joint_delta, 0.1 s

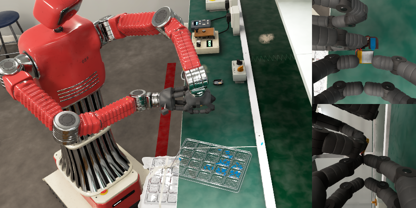R joints 85 -1 -99 90 -25 -50 -79, 586 283 87, 71 71 0, 0 0 -100, 0, tips 18 -8 148, 18 7 148, -18 7 147, -18 -7 147. L joints 122 17 -128 57 -63 99 75, 633 255 74, -29 29 -91, 70 71 0, 14, tips 18 16 131, 18 -14 131, -18 -8 128, -18 8 128. Torso joints 244. Camera 1533 -552 1050, -66 44 -61, 63 77 -13

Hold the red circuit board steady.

Rt500514492i500479487m500481489r500519489 L500500500500500500500486t500496498i500506497m500500500r500500500
